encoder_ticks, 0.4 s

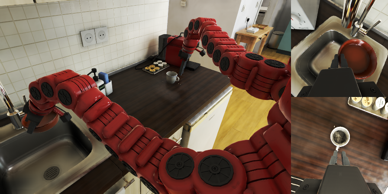R joints -17 31 25 4 4 -34 -49, 693 -369 981, 15 3 -99, 27 -96 1, 14. L joints 43 23 -21 13 -27 -30 27, 781 421 1005, 50 31 -81, 66 -74 12, 7. Torso joints 684. Camera 179 453 1459, 58 -58 -57, -71 -71 1
1859,2401,2338,2091,2090,1665,1488,14,2543,2308,1812,2193,1736,1711,2358,7,684

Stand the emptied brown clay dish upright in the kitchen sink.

1917,2390,2299,2077,2087,1675,1310,14,2540,2307,1814,2195,1738,1710,2356,0,683
